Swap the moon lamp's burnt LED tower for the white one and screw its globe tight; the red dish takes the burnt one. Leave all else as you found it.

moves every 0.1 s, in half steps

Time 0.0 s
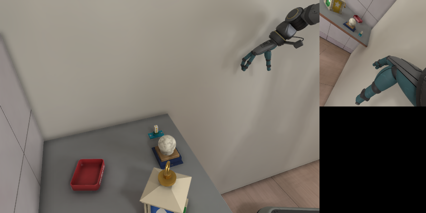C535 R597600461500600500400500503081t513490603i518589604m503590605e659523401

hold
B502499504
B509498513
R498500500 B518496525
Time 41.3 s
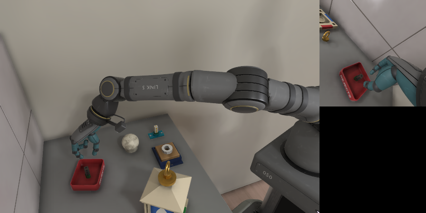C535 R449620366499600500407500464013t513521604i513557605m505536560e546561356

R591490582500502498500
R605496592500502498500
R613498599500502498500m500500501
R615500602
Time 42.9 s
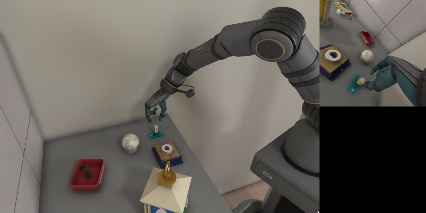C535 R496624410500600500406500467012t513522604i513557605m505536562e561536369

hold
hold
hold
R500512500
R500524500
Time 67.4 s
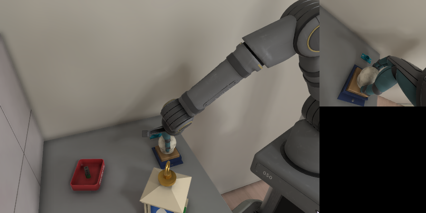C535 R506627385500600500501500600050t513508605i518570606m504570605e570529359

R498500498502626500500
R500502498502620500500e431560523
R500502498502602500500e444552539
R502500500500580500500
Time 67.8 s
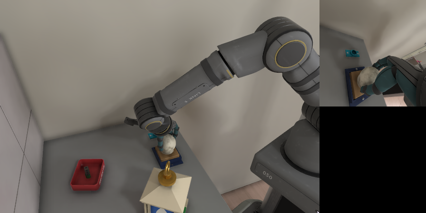C535 R506627384500600500559500581050t513508605i518571606m504571605e560538361

R500500500500552500500e476526535
hold
hold
hold
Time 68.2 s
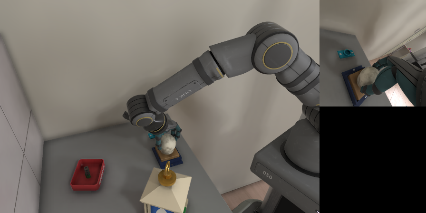C535 R506627384500600500572500570050t513508605i518571606m504571605e557541365

hold
hold
R500498500t502516498i500491499m499494499
R500496500500498500500t500505500i500498500m500498500
Rt500499500i500501500m500501500e502498512
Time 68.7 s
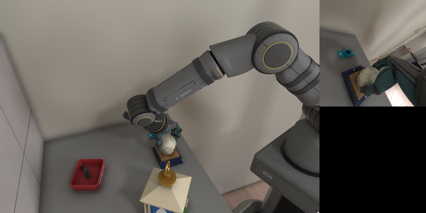C535 R506627384500600500571500570051t513508605i518571606m504571605e557541365

R500496500500494500500t500499500i500501500m501501500
R500496500500482500500t500498500i500502500m500502500
R500498500500466500500t500498500i500502500m500502500
R500498498500442500500t500494500i500506500m500506500
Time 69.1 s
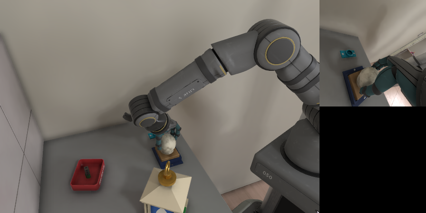C535 R506627385500600500564500577056t513505605i518574606m504573605e558540366

R500500498500418498500m500505500
R500500498500394498500i500503500
R500500498500374500500
R500498498500362500500t499500500
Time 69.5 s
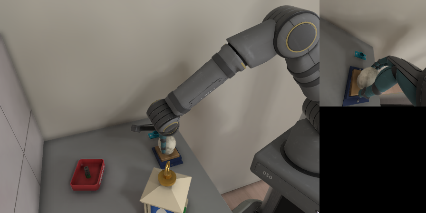C535 R505627385500600500514500599065t513500605i518578606m504578605e565533365

R502498498500356500500
R501498496500354500500
R503500495500352498500
R503500495500352500500
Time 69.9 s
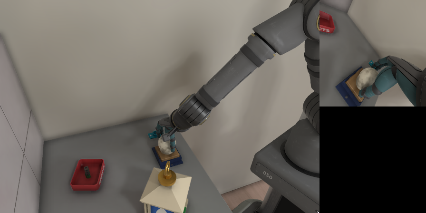C535 R505627385500600500441500580065t513501605i518578606m504578605e577525367

R503500495500356500500
R505500495500376500500e536486530
R507502495500398498500e524494548
R507504497499418496500
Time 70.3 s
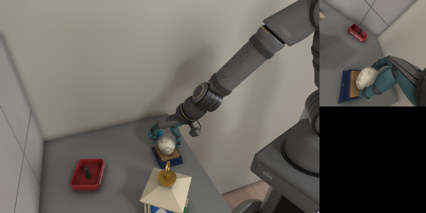C535 R506627384499600501404499528065t512501605i518578606m504578605e584522371

R506504499499428496500
R502500500500416498500
R500498500498394500500
R496494503498374502500
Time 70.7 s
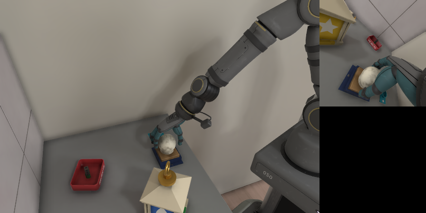C535 R507628383501600500402501481065t512501605i518578606m504578605e586524385

R497494505498362502500
R499496506498356502500
R501500506500354500500
R503502506500352500500
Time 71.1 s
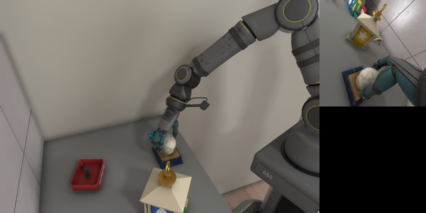C535 R506627384499600500442500419065t512501605i518578606m504578605e583532398

R503502506500352498500
R503502506500362498500
R503502506502374498500
R502500502502396498500
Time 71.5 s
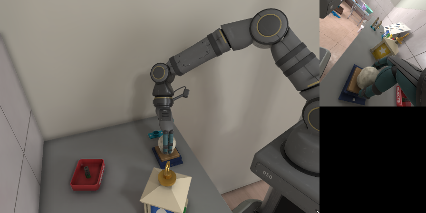C535 R506627385499600500511500401065t512501605i518578606m504578605e571544404

R502500502502418498500
R500500500500444498500
R500500500500468498500
hold
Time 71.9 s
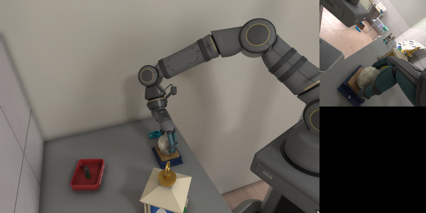C535 R506627385500600500540500408065t512501605i518578606m504578605e565549402

hold
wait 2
R500500498t500502500i500498500m499497500
R500502498500502500500t500508500i500493500m499491500
Rt500501500i500501500m500499500
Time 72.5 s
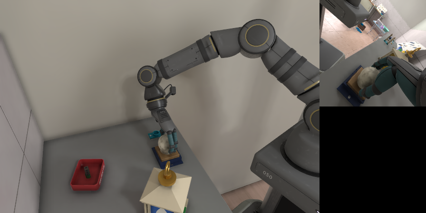C535 R506627385500600500541500409060t513503605i518576606m503575605e564550402

Rt500508500i500496500m500498500
Rt500501500m500497500
R500500500500504500500t500503500i500494500m500495500
R500500498500518500500t500497500i500497500m500495500
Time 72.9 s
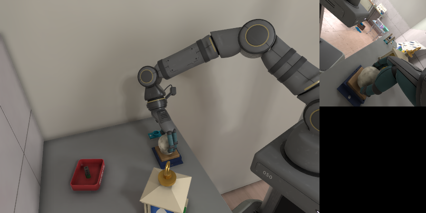C535 R506627385500600500540500408053t513506605i518572606m503572605e564550402

R500500498500536500500i500497500m500501500
R500500498500564500500t500506500i500499500m500498500
R500500500500590500500t501515499i499493499m500495499
R500498500500610500500t501522498i499489499m500492499
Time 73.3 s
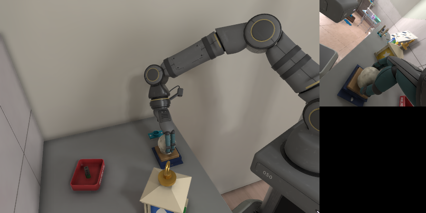C535 R506628384500600500514500401051t513507605i518571606m503571606e569546403

R500498498500622500500i499488499
R500500498500626500500t501521497i499487498m500490498
R500500498500628500500
R500500500500628500500
